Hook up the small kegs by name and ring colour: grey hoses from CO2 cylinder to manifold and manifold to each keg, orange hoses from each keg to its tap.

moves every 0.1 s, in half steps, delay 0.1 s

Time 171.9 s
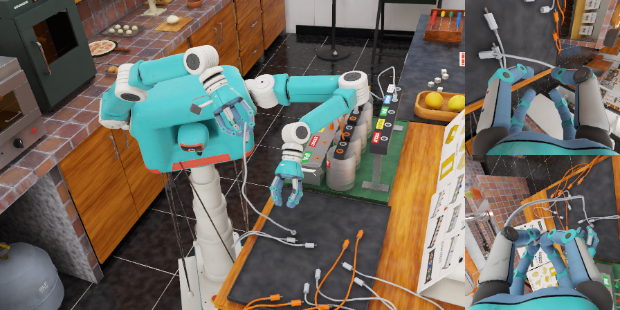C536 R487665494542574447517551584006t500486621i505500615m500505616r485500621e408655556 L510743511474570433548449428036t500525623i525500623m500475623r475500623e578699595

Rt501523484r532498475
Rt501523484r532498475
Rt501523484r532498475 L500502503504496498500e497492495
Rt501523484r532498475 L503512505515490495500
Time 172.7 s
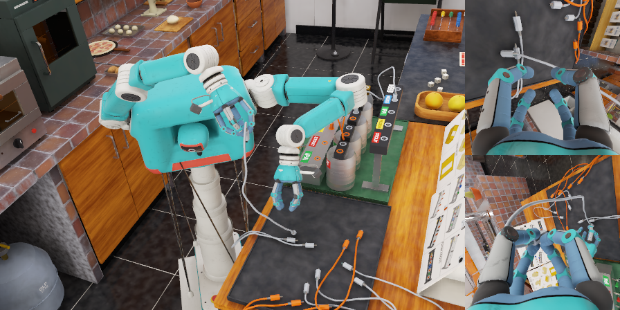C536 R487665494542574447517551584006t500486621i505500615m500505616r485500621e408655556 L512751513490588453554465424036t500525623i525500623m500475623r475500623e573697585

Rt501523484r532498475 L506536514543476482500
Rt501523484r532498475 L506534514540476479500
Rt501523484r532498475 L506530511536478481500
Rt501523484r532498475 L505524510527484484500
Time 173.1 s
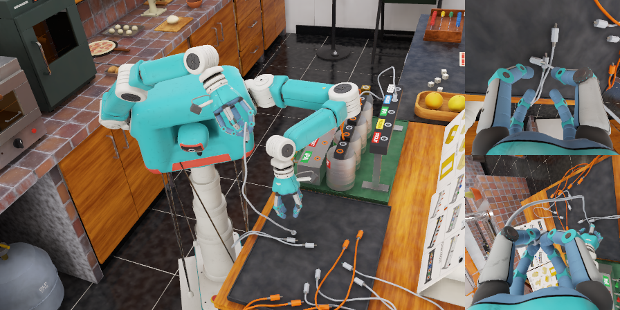C536 R487665494542574447517551584006t500486621i505500615m500505616r485500621e408655556 L514759516509598481564480426036t500525623i525500623m500475623r475500623e565698573

Rt501523484r532498475 L503516508518490489500
Rt501523484r532498475 L502506504507494495500
R500496503t501523484r532498475
Rt501523484r532498475
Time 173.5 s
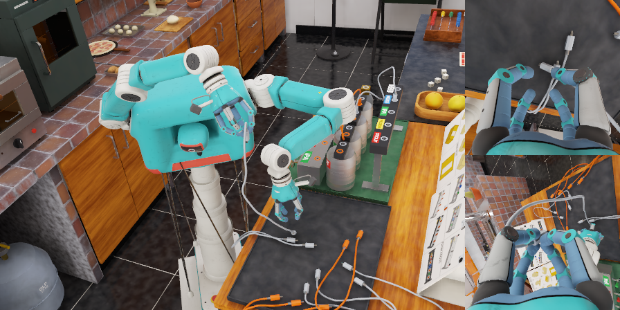C536 R487665494542574447517551584006t500486621i505500615m500505616r485500621e408655556 L515762517515598490566482427036t500525623i525500623m500475623r475500623e562699570

Rt501523484r532498475
Rt501523484r532497475
Rt501523484r532497475
Rt501523484r532497475 L500496500
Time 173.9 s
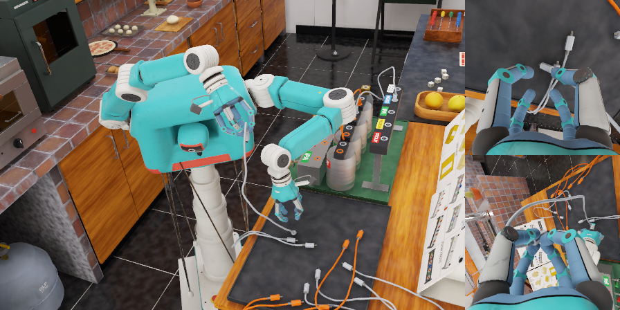C536 R487665494542574447517551584006t500486621i505500615m500505616r485500621e408655556 L515762517515598490566482427036t500525623i525500623m500475623r475500623e562699570

Rt501523484r532497475
Rt501523484r532497475
Rt501523484r532497475
Rt501523484r532497475
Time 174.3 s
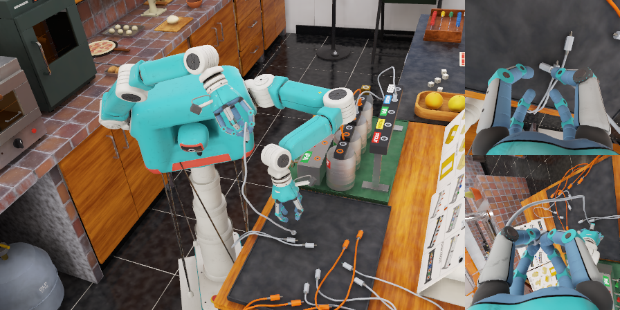C536 R487665494542574447517551584006t500486621i505500615m500505616r485500621e408655556 L515762517515598490566482427036t500525623i525500623m500475623r475500623e562699570

Rt501523484r532497475 L500500503
Rt501523484r532497475 L502518504
Rt501523484r532497475 L503540505503500500500
Rt501523484r532497475 L503552503e497520495
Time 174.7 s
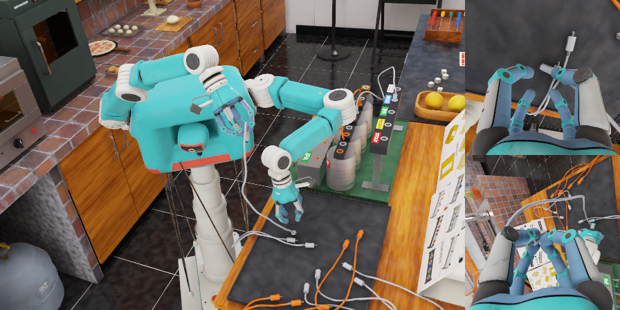C536 R487665494542574447517551584006t500486621i505500615m500505616r485500621e408655556 L516766518515598491566483427036t500525623i525500623m500475623r475500623e562701569

Rt501523484r532497475e499498501 L503554500501502499500
Rt501523484r532497475 L501538496
Rt501523484r532497475 L502518491500500500500
Rt501523484r532497475 L501506493
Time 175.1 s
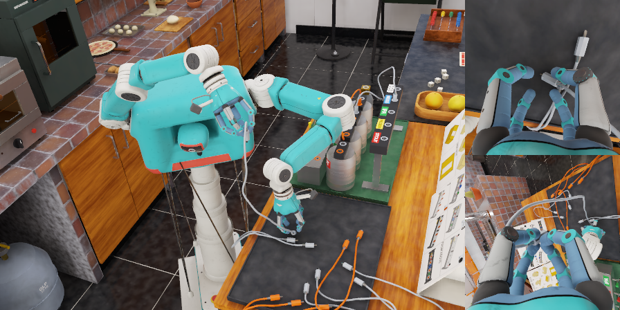C536 R487664494543574447517551584006t500486621i505500615m500505616r485500621e408654557 L516775516515598491566483427036t500525623i525500623m500475623r475500623e561704568

Rt501523484r532497475 L500500497
Rt501523484r532497475
Rt501523484r532497475
Rt501523484r532497475
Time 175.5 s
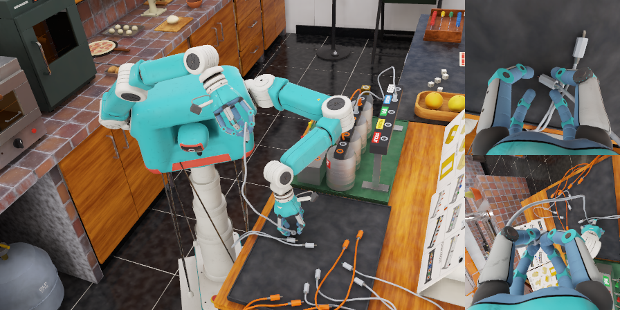C536 R487665494542574447517551584006t500486621i505500615m500505616r485500621e408655557 L516776516515598491566483427036t500525623i525500623m500475623r475500623e561705567

Rt501523484r532497475 Lt500497500i496500500m500503500r503500500
Rt501523484r532497475 L500498500t500489500i488500500m500511500r511500500
Rt501523484r532497475 L500500497t500489500i488500500m500511500r512500500
Rt501523484r532497475 L500502497t500493499i493500498m500507498r507500498
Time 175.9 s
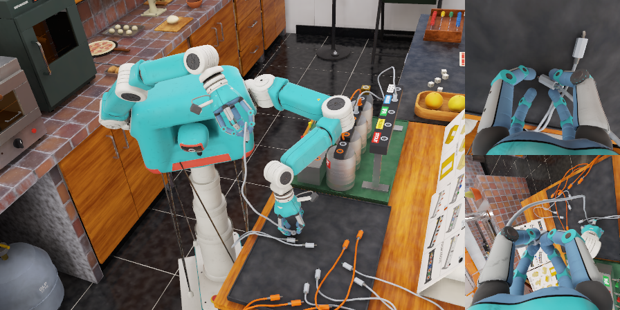C536 R487665494542574447517551584006t500486621i505500615m500505616r485500621e408655557 L516776515515598491566483427022t500517623i517500624m500482623r482500624e561705567

Rt501523484r532497475 Lt500486492i479500487m500520488r521500487
Rt501523484r532497475 Lt500474481i466500471m500534472r537500470
Rt501523484r532497475 Lt500468472i462500459m500538460r542500456
Rt501523484r532497475 L500498500i470500467m500531467r542500457
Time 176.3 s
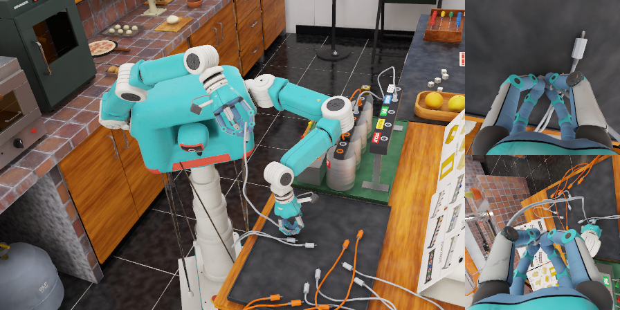C536 R487665494542574447517551584006t500486621i505500615m500505616r485500621e408655557 L516776515515598491566483427006t500513621i504500616m500495616r485500621e560706567

Rt501523484r532497475 Lt500470474i470500468
Rt501523484r532497475 Lt500471475m500531468
Rt501523484r532497475
Rt501523484r532497475
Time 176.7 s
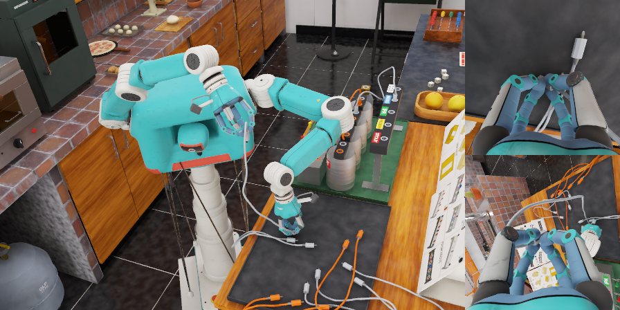C536 R487665494542574447517551584006t500486621i505500615m500505616r485500621e408655557 L516776515515598492566483427005t500513621i504500616m500495616r485500621e560706567

Rt501523484r532497475
Rt501523484r532497475
Rt501523484r532497475
R497498500t501523484r532497475 L499494501
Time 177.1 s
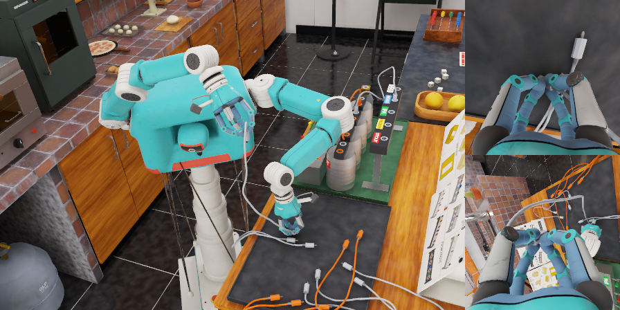C536 R487665494542574447517551584006t500486621i505500615m500505616r485500621e408655557 L516776515515598492566483427005t500513621i504500616m500495616r485500621e560706567

R477504499t501523484r532497475 L499474501
R453512496t501523484r532497475 L496448502497500500500
R427516494t501523484r532497475 L480420504489504503500
R413524495t501523484r532497475 L465404506478508507500
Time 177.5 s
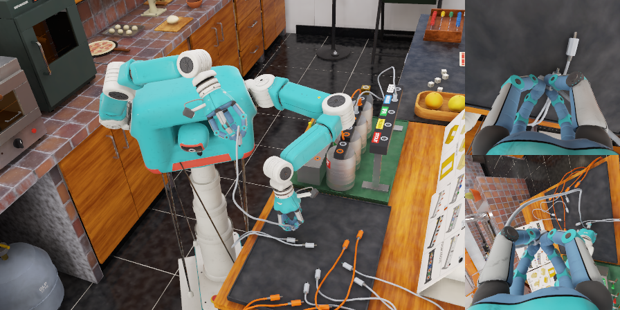C536 R478668492542573447517551584006t500486621i505500615m500505616r485500621e394649553 L515766515514598488565481426003t500511619i503500616m500495616r484500622e561701569

R406528494t501523484r532497475 L450400509467510510500t500474478r543500455
R403530494t501523484r532497475 L438402509458512514500
R402530493t501523484r532497475 L433404510454514515500
R402530493t501523484r532497475 L431404511453514514500
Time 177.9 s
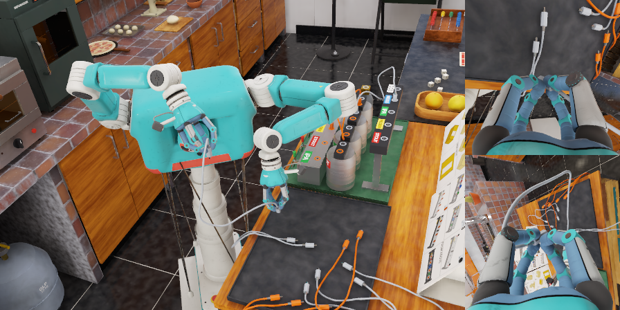C536 R459674491543573447518551584006t500486621i505500615m500505616r485500621e376647551 L504748516504593463562468428003t500511619i503500616m500494616r484500622e564694572

R402530493t501523484r532497475 L434408511455512511500t500475480i471500469r543499454
R403530492t501523484r532497475 L438416509458512511500e493472502
R410528493t501523484r532497475 L451430507467510510500
R420524493t501523484r532497475e431514511 L465448506475506507500r543499454
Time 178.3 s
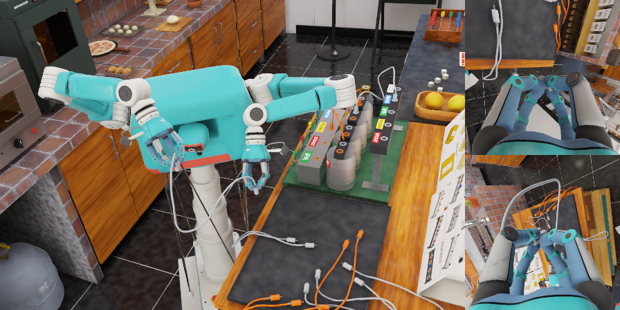C536 R436682488543573447518551584006t500486621i505500615m500505616r485500621e351649552 L489727517491574433559450436003t500511619i503500616m500494616r484500622e563687574

R437518495t501523484r532497475e447512512 L480472504486504504500r543499453
R454512497t501523484r532497475e462510509 Lt499475480r543499453
R474506499t501523484r532497475 Lt499475480r543499453
Rt501523484r532497475 Lt499475480r543498452
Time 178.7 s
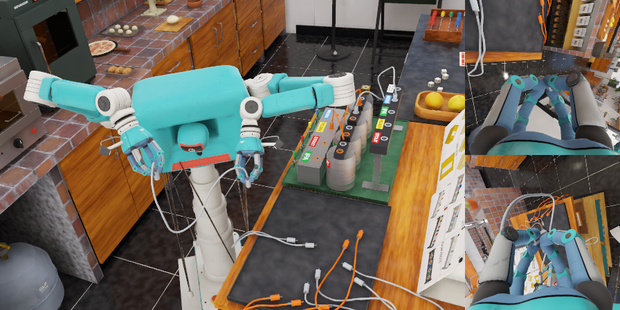C536 R425685487543573447517551584006t500486621i505500615m500505616r485500621e342651554 L486724517489570429558447439003t500511619i503500616m500494616r484500622e562686574

Rt501523484r532497475 Lt499475480r543498452
Rt501523484r532497475 Lt499475480r543498452
Rt501523484r532497475 Lt499475480r543498452
Rt501523484r532497475 Lt499475481r543498452
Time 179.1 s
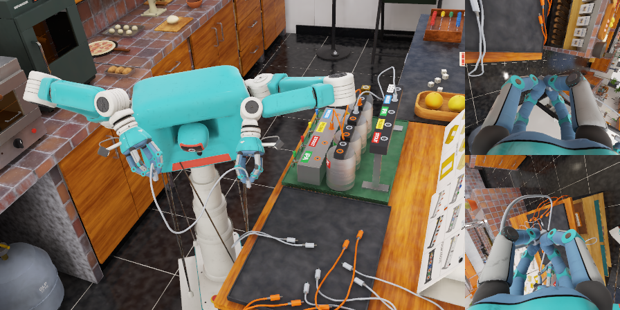C536 R425686487542574447517551584006t500486621i505500615m500505616r485500621e342651554 L486724517489570429558447438003t500511619i503500616m500494616r484500622e562686574

Rt501523484r532497475 Lt499475481r543498452
Rt501523484r532497475 Lt499476481r543498452 B496500502
Rt501523484r532497475 Lt499476481r543498452 B488500505
Rt501523484r532497475 Lt499476481r543498452 B479500510
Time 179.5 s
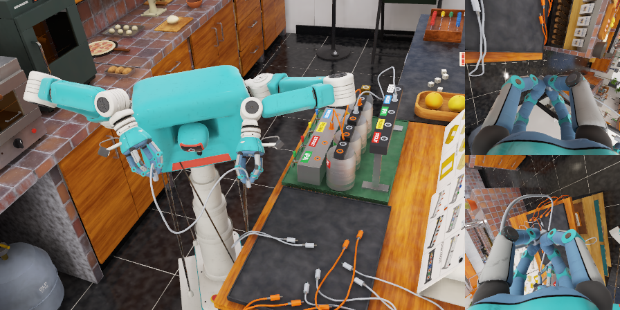C536 R425686488542574447517550585006t500486621i505500615m500505616r485500621e342651554 L486724518489570429559447438003t500511619i503500616m500494616r484500622e562686575

Rt501523484r532497475 Lt499476481r543498451 B471500515
Rt501523484r532497475 Lt499476481r543498451 B463500520
Rt501523484r532497475 Lt499476481r543497451 B455500524
Rt501523484r532497475 Lt499476482r543497451 B449500527
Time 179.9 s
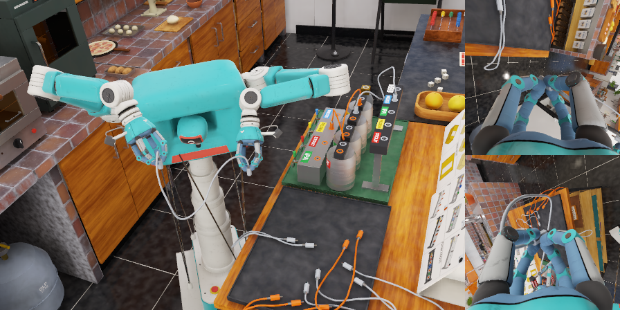C536 R427686502544574449514551585006t500486621i505500615m500505616r485500621e341651564 L487724534491570429561447441003t500511619i503500616m500494616r484500622e561686591

Rt501523484r532497475 L500494506t499476482r543497451 B444500531
Rt501523484r532497475 Lt499476482r543497451 B439500535
R500496503t501523484r532497475 Lt499476482r543497451 B435500539
Rt501523484r532497475 L499498504t499476482r543497450 B432500542
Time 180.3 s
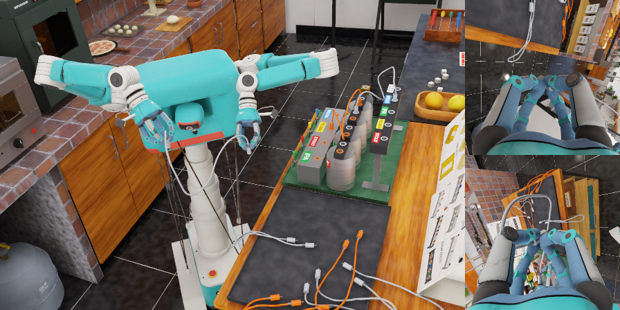C536 R429686527547574452509551586006t500486621i505500615m500505616r485500621e340651582 L487724562496570429564447445003t500511620i503500616m500495616r484500622e558686622

Rt501523484r532497475 Lt499476482r543497450 B431500545
R500498503t501523484r532497475 Lt499477482r543497450 B431500548
Rt501523484r532497475 Lt498477483r543497450 B432500550
Rt501523484r532497475 Lt498477483r543497450 B434499550
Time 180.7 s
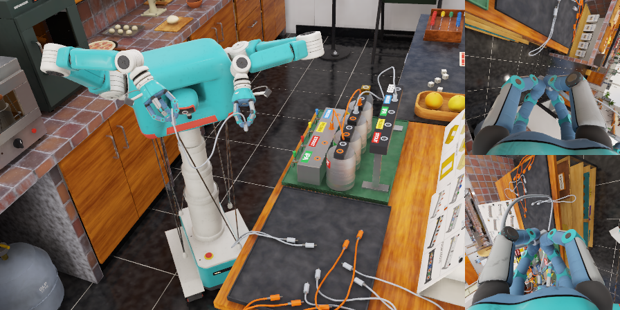C536 R430685560551574456501551586006t500486621i505500615m500505616r485500621e336651609 L484724601502570428569447451003t500511620i503500616m500495616r484500622e549686671

Rt501523484r532497475 Lt498477483r543497450 B437499550
R499498499500498500500t501523484r532497475 Lt498477483r543497449 B441500548
Rt501523484r532497475 Lt498477483r543497449 B446500546
Rt501523484r532497475 Lt498477483r543497449 B452500545
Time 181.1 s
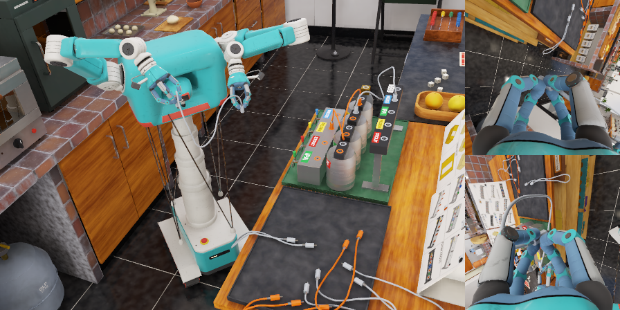C536 R430685585555574460494551586006t500486621i505500615m500505616r485500621e332651626 L481724630508570429573447456003t500511620i503500616m500495616r484500622e540686704

Rt501523484r532496475 Lt498477484r543497449 B459500541
R501498499t501523484r532496475 Lt498477484r543497449 B467500537
Rt501523484r532496475 Lt498477484r543497449 B475501533
Rt501523484r532496475 Lt498477483r543497448 B484501528
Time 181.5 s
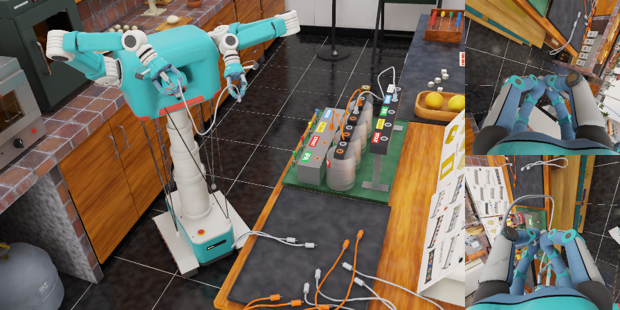C536 R431685599557573463489551585006t500486621i505500615m500505616r485500621e331651635 L479724646511570429575447460003t500511620i503500616m500495616r484500622e534686724

Rt501523484r532496475 Lt498477483r543497448
Rt501523484r532496475 Lt498478483r543497448 B500502517
R501500496t501523484r532496475 Lt498478483r543497448 B505503518
Rt501523484r532496475 L499498499t498478484r543497448 B511503522
